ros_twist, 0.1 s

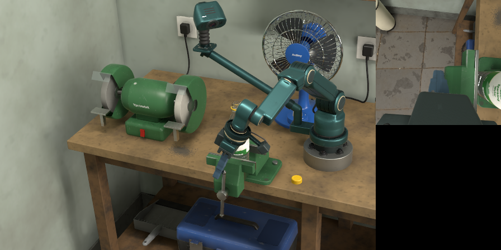R 345 -212 915, 0 -39 -92, -100 0 0, 0. Camera 1614 407 1888, -76 -42 -50, -45 89 -7

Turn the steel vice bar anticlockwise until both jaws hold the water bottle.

twist: {linear: {x: -0.009, y: 0.142, z: -0.066}, angular: {x: -0.46, y: -0.01, z: 0.00}}
gripper: {position: 0.000}
